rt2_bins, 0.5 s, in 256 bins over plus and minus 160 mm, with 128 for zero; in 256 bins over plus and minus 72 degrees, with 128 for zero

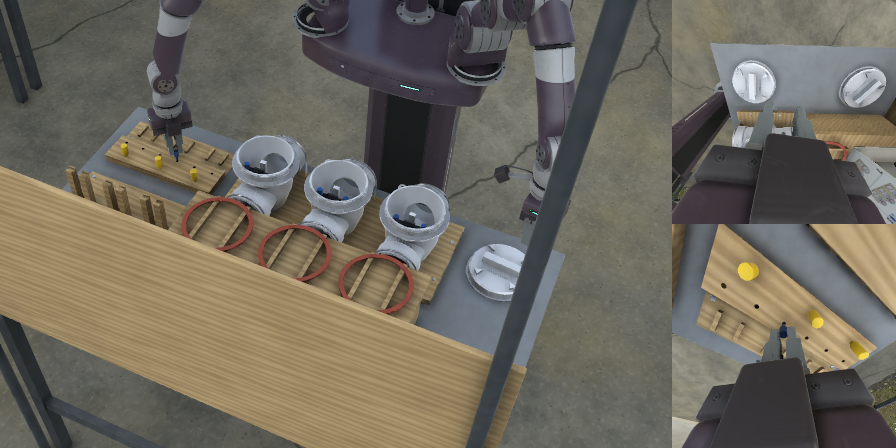R 318 -463 62, 0 1 -100, 71 -70 -1, 11. L 408 432 283, 0 0 -100, 99 -17 0, 30. Base. Camera 1574 491 1559, -61 -25 -76, -41 91 3

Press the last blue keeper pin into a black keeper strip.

0 132 159 202 128 128 128 255 128 128 128 128 128 128 174 128 128 128
